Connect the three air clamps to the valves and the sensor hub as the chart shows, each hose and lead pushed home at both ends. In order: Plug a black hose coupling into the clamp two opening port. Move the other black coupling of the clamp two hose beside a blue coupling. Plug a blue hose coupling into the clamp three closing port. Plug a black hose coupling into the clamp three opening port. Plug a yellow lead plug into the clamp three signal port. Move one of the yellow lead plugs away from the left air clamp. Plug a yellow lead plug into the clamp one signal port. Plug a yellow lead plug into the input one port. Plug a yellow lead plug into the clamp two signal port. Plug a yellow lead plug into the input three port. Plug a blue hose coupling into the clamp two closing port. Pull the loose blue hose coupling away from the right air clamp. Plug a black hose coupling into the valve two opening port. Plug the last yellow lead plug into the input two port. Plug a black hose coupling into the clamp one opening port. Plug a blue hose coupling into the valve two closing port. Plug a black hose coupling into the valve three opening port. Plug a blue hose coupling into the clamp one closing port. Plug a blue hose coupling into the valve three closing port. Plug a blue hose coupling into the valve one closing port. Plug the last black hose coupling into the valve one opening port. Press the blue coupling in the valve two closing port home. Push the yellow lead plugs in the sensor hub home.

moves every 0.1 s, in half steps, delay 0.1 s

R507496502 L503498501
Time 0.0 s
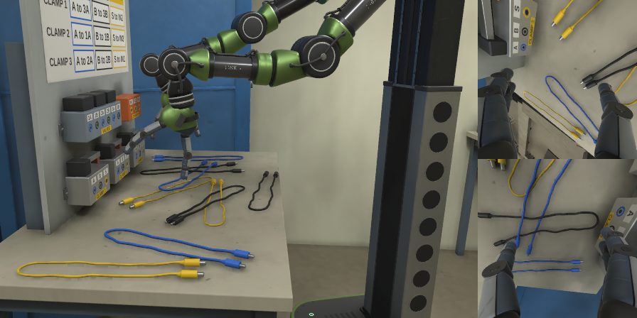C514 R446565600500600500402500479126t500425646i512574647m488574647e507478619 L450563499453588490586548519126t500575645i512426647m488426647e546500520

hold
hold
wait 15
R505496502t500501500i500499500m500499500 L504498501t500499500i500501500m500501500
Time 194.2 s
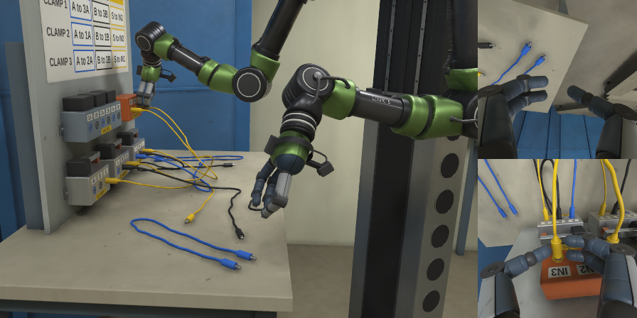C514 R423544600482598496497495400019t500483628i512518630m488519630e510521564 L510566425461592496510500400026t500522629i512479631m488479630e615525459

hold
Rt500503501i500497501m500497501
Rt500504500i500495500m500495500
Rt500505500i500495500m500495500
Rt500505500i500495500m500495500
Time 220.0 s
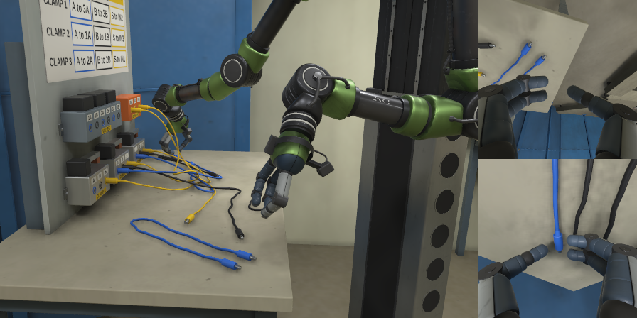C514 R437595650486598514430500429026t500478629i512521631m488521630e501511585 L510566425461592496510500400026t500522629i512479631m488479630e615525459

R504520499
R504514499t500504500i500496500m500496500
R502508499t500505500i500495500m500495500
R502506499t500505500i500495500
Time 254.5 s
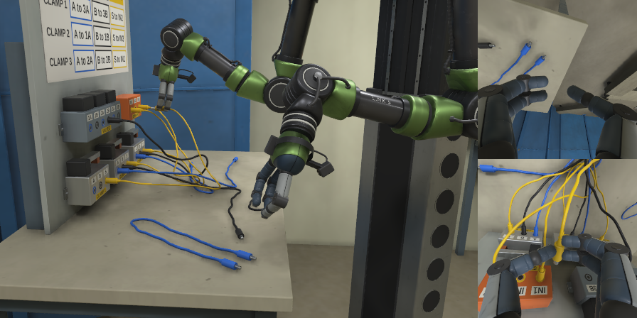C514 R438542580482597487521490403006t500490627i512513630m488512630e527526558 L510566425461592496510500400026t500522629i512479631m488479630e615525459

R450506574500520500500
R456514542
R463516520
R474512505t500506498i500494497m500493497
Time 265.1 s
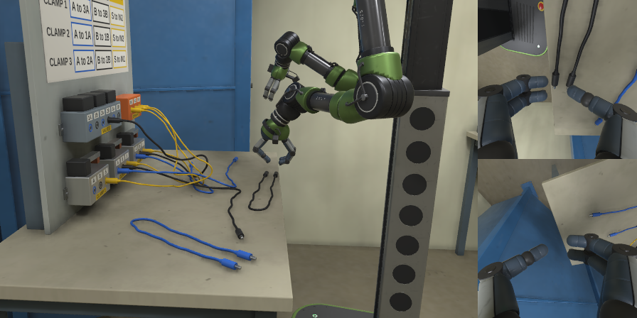C514 R531544677467594507473498404026t500478630i512521630m488521631e616526624 L530586588503598519402500517026t500522629i512479631m488479630e581522496

hold
hold
hold
hold
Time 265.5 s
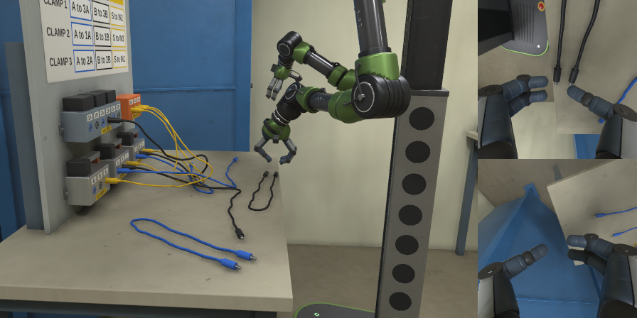C514 R531544677467594508472499404026t500478630i512521630m488521631e617526624 L530586588504598520402500518026t500522629i512479631m488479630e581522496

hold
hold
L503504501
L501510502
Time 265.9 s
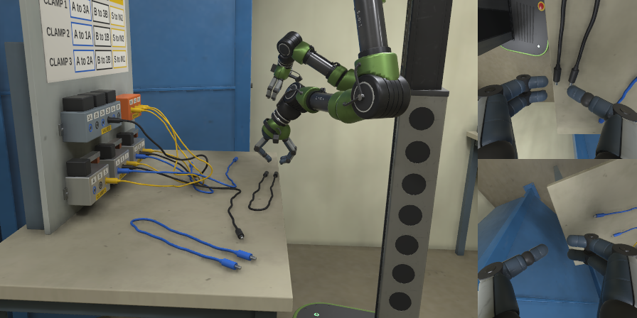C514 R532544677467594508472499404026t500478630i512521630m488521631e617526624 L530586589504598520402500518026t500522629i512479631m488479630e581522496

L501518504
L503522508500498500500
L503522509
L503520509
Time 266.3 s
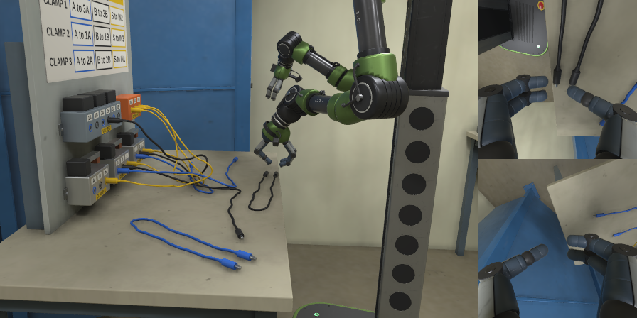C514 R531544677467594508472499404026t500478630i512521630m488521631e617526624 L530589590504598520402500518026t500522629i512479631m488479630e579523497

L503512508
hold
hold
hold
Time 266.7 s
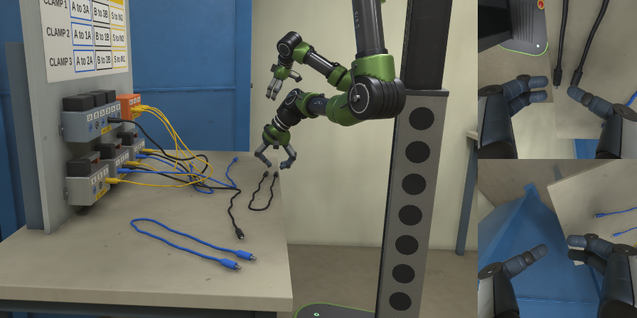C514 R531544677467594508472499404026t500478630i512521630m488521631e617526624 L530591591504598519402500517026t500522629i512479631m488479630e579523498

L506506498
L509512495
L512522493500498500500
L514528493
L511532496
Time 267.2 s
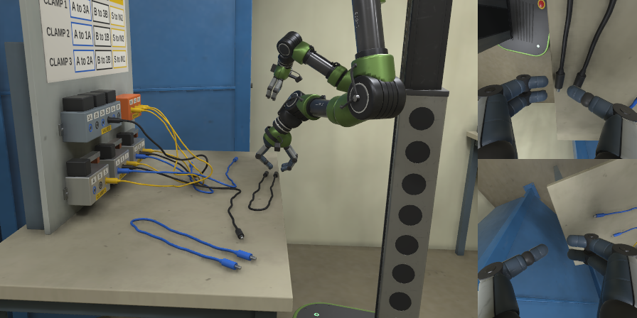C514 R531544677467594508472499404026t500478630i512521630m488521631e617526624 L532594590503598520401500517026t500522629i512479631m488479630e578523497

L506530498
L500522500
L496514499
L494508500
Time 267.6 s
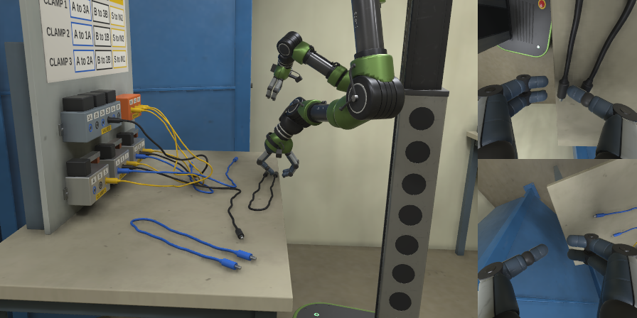C514 R531544677467594508472499404026t500478630i512521630m488521631e617526624 L532598590503598520401500517026t500522629i512479631m488479630e578523498

L496506499t500496500i500504500m500504500
L498506501t500495500i500505500
Li500505500m500505500
L500506500t500495500i500505500m500505500
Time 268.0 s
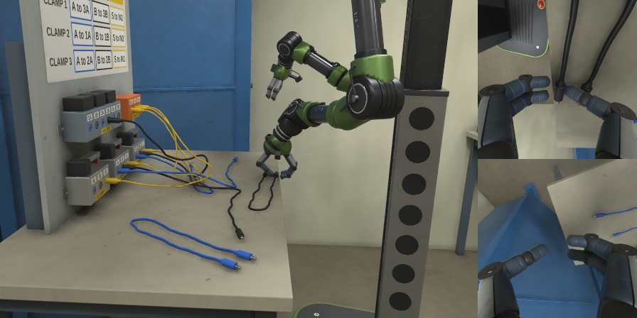C514 R531544677467594508472499404026t500478630i512521630m488521631e617526624 L531599590503598520401500517018t500518629i512483631m488482630e578523499

Lt500496501i500505500
Lt500496501i500501500m500505501
Lt500496501m500505500
Lt500499499i500503498m500501499
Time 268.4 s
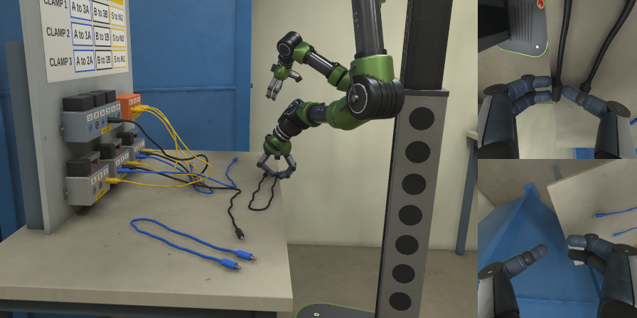C514 R532544677467594508472499404026t500478630i512521630m488521631e617526624 L531599590503598520401500516012t500514629i512484632m488486631e578523499

Lt500495497i500507496m500504497
Lt500491494i500511494m500507495
Lt500490494m500508495
Li500511495m500509496
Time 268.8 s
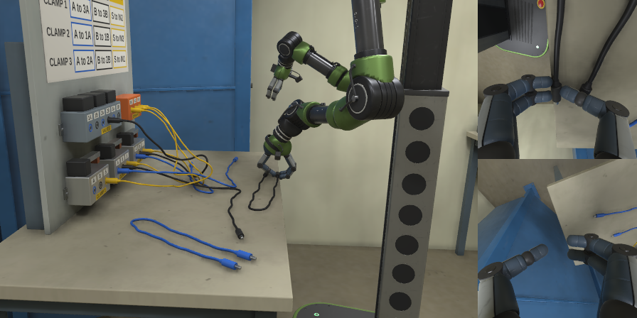C514 R532544677467594508472499404026t500478630i512521630m488521631e617526624 L532599590503598520401500516008t500511627i512485630m488487630e578523499

L499500498t500492496
L499494498
L497480497t500493496
L494458494
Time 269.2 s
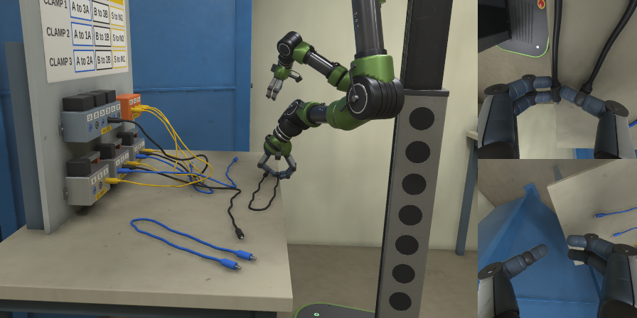C514 R532544677467594508472499404026t500478630i512521630m488521631e617526624 L532599590503598519401500516008t500511627i512485631m488487630e578523498

L484434487500498500500
L479416471500494500500i500508496m500507496
L468412452499486498500t500495498i500507497m500505497
L460418432501478497500
